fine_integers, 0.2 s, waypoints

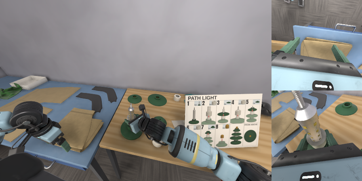R 524 163 900, 47 72 -50, 84 -55 1, 54. L 278 437 903, -1 -1 -100, 0 100 -1, 110. Base. Head 17 34. Camera 188 26 1353, 79 24 -56, 30 -96 0
52426,16255,90045,-20902,-11360,-12055,5390,27811,43710,90288,-3,-31355,112,11000,0,0,0,3011,5999

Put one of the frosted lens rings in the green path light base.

52433,16255,89574,-20899,-11354,-12064,4990,27809,43708,90290,-4,-31355,111,11000,13,-9,0,3007,5999
